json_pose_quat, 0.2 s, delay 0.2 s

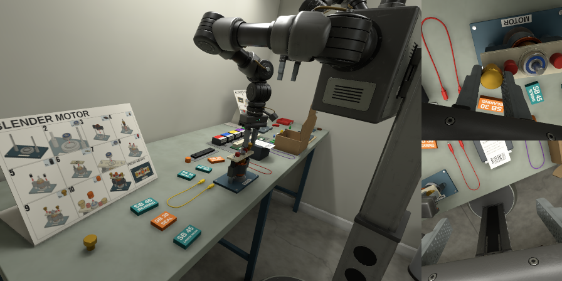R 375 -94 416, 0 0 -100, 0 -100 0, 110. L 361 125 148, 0 0 -100, 21 98 0, 27. Base. Camera -152 878 447, 66 -68 -32, -68 -72 11
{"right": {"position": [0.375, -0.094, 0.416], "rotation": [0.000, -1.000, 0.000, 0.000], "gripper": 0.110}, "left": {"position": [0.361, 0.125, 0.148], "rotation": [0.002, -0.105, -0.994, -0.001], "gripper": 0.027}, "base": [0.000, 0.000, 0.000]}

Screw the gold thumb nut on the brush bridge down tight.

{"right": {"position": [0.376, -0.094, 0.416]}, "left": {"position": [0.362, 0.124, 0.148], "rotation": [0.001, -0.544, -0.839, -0.001], "gripper": 0.000}, "base": [0.000, 0.000, -0.001]}
